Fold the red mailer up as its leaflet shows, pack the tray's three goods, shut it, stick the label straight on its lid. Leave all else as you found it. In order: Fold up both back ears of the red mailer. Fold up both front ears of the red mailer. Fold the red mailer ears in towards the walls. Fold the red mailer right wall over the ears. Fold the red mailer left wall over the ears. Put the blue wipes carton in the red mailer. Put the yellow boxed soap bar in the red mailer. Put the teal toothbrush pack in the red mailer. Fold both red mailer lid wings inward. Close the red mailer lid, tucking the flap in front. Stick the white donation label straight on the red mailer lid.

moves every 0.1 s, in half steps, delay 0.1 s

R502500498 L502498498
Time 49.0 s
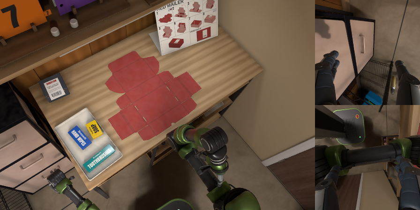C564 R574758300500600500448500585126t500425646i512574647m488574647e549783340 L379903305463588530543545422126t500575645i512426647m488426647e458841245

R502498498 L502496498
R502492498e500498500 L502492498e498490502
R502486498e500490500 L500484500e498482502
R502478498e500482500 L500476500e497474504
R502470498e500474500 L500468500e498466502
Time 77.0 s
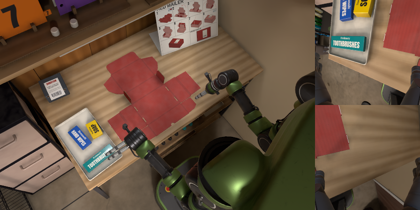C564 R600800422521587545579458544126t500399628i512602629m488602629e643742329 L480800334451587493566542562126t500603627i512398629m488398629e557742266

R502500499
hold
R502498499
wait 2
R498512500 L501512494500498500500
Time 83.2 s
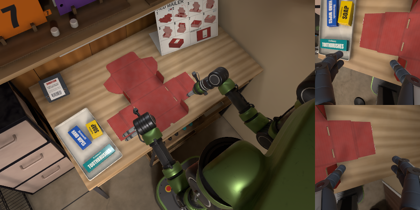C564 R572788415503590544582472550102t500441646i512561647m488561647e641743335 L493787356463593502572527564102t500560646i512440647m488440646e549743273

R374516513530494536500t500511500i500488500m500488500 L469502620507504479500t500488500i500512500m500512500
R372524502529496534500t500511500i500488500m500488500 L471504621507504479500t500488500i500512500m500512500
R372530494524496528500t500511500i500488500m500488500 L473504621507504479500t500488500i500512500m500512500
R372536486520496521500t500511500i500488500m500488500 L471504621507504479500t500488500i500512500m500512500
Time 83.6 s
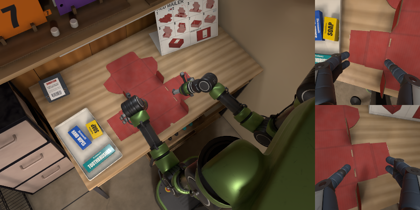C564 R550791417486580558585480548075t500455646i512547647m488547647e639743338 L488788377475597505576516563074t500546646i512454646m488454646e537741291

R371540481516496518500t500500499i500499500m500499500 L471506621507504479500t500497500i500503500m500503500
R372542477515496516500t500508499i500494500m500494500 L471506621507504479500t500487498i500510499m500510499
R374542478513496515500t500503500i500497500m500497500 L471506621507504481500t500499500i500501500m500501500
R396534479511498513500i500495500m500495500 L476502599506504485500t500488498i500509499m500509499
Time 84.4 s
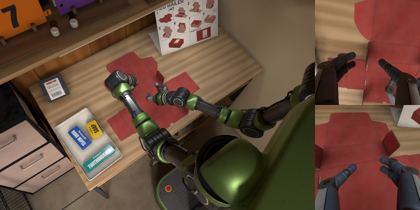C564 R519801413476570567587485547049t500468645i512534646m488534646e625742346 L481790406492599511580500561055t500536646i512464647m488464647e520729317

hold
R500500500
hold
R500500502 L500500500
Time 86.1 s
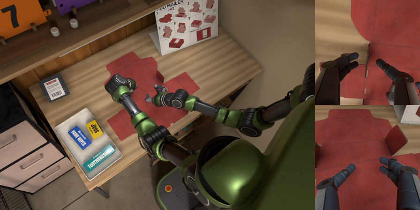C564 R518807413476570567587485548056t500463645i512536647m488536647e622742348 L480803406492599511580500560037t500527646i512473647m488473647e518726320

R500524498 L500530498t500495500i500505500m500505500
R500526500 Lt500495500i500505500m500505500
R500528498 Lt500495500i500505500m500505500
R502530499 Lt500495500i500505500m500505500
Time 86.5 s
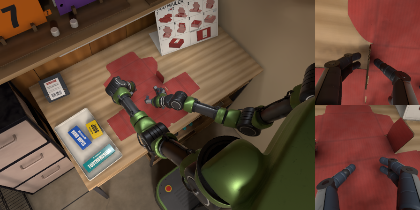C564 R518810413476570567587485547054t500464645i512536647m488536647e620742348 L480807406491599511580500560026t500522646i512478647m488478647e517725321

R504530499 Lt500495500i500505500m500505500
Rt500496502 Lt500495500i500505500m500505500
Rt500494502 Lt500495500i500505500m500505500
Rt500493503 Lt500495500i500505500m500505500
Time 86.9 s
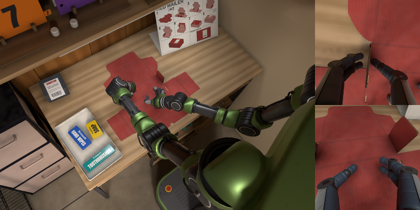C564 R517811413474569567587487547051t500468644i512536647m488537647e620741349 L480807406491599511580500560015t500516646i512484647m488484647e517725322

Rt500491503m500499500 Lt500495500i500506500m500506500
Rt500490503 L502498500502500500500t500495500i500506500m500506500
Rt500489503 L505496497514500510500t500495500i500506500m500506500
R510528502t500488503 L509492490526500519500t500494500i500506500m500506500
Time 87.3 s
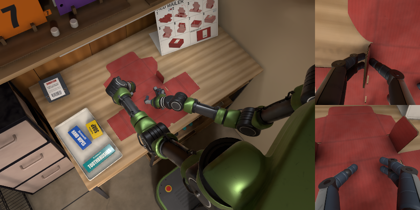C564 R517811413473569567587488547051t500468645i512536647m488537647e620742349 L480807406491599512580500560003t500510646i512490647m488490647e518726320

Rt500487502m500499500 L514490483537500527500t500497499i500503499m500502499
Rt500486502 L517486479542500531500t500491495i500507496m500506496
Rt500485502 L522486477542500531500t500485491i500512493m500511494
Rt500485502 L523488475538500530500t500484491i500513493m500512494
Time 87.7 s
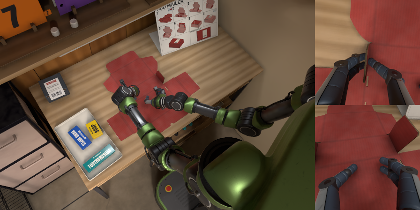C564 R517811413473569567587488547051t500467645i512536647m488536647e620742349 L482805404476592532580500560000t500508645i512492647m488492646e529737303

Rt500484502 L523490475537500527500i500514494m500513494
Rt500483502 L523492473535500527500
Rt500482502 L526496469535500525500i500513494
L526500467533500524500
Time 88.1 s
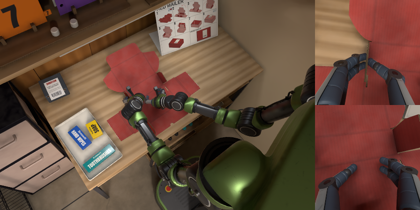C564 R517811413473569567587488547052t500467645i512536647m488535647e621742348 L486803401462578550580500560000t500507645i512492646m488492646e539742289

Rt500481501m500501500 L524504467523500516500
Rt500480501 L522506470
L519510474
Rt500480501 L518514476
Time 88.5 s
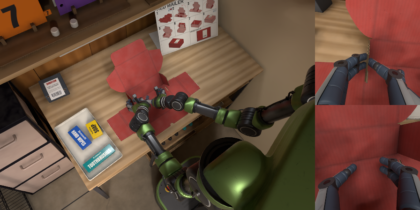C564 R517811413473569567587488547053t500466645i512536647m488536647e621742348 L489803396455567560580500560000t500507645i512492646m488492646e544743282

Rt500480501 L516516477
R509524498500500492500t500479501 L515518479
R526494488502490499500 L512516484
R547458476504480507500t500479500
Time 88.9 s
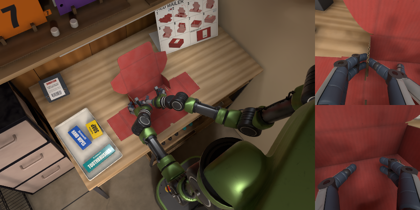C564 R518810413473569567587489547056t500463646i512536647m488536647e622742348 L491804393455566560580500560000t500507645i512493646m488492646e545743279

R564424464509472514500
R573398460513472524500t500504500
R591412454520476527500t500515500
R603436455527484533500t500517500 L505510495498500500500
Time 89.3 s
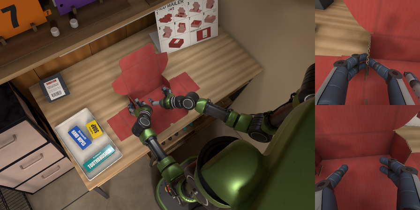C564 R528799408457563565580494560071t500448646i512536647m488536647e642743338 L491805393455566560580500560000t500507644i512493646m488492646e546743278

R598464462528492529500
R584480469526498527500 L503510497
R572490476523500522500
R570496476522500522500
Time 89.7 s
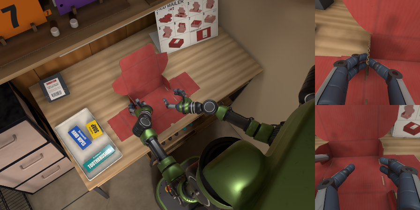C564 R545792401443542571577498563057t500462646i512536647m488536647e657740326 L491805393455566560580500560000t500507644i512493646m488492646e546743278

R576496473523500522500
R588496470527502525500
R581494472527502525500
R555492484
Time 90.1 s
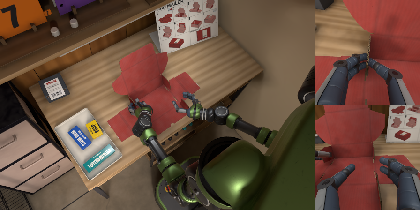C564 R558791396439525575578500563057t500462646i512536647m488536647e665736318 L491805393455566560580500560000t500507644i512493646m488492646e546743278

hold
hold
hold
hold
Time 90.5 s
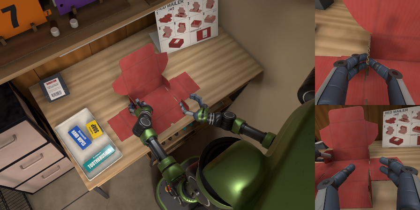C564 R561790395438519576578501563056t500462646i512536647m488536647e665735316 L491805393455566560580500560000t500507644i512493646m488492646e546743278

R500514500501500502500t500505500i500495500m500495500
R502528499 Lt500486493i500512495m500514493
R502540499503500503500t500505500i500495500m500495500
R502542499t500506500i500495500m500495500
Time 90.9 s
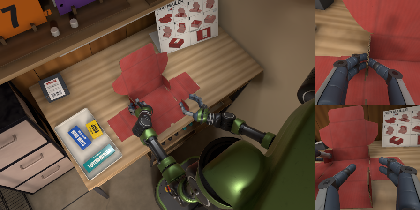C564 R561793395438518576578501563049t500466646i512532647m488533647e664736317 L491805393455566560580500560000t500507644i512493646m488492646e546743278

R502542499503498503500t500506500i500495500m500495500
R502542499t500506500i500495500m500495500
R505542497503498503500t500506500i500495500m500495500
R502540499t500506500i500495500m500495500
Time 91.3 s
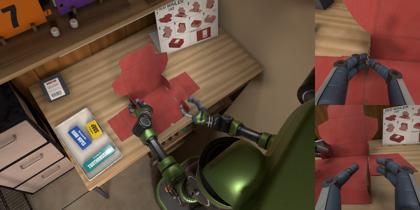C564 R562800395437516576577501563037t500473646i512527647m488527647e660738320 L491805393455566560580500560000t500507644i512493646m488492646e546743278

R502528499t500506500i500495500m500495500
Rt500506500i500495500m500495500
Rt500506500i500495500m500495500
Rt500506500i500495500m500495500
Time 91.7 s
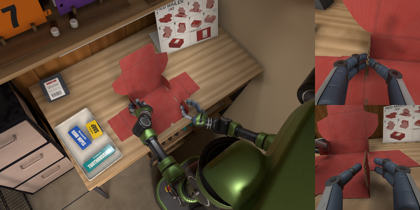C564 R562805395437514576577501564025t500480646i512522647m488522647e658739321 L491805393455566560580500560000t500507644i512493646m488492646e546743278

Rt500506500i500495500m500495500
Rt500506500i500495500m500495500
Rt500506500i500495500m500495500
Rt500506500i500494500m500495500
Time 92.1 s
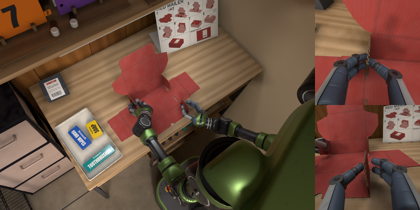C564 R562805395437515576577501564012t500487646i512516647m488516647e658739321 L491805393455566560580500560000t500507644i512493646m488492646e546743278

Rt500506500i500494500m500495500
R498498500499500498500t500506500i500494500m500495500
R495494505488500491500i500494500m500495500
R489488510476500482500t500501500i500499500m500495500
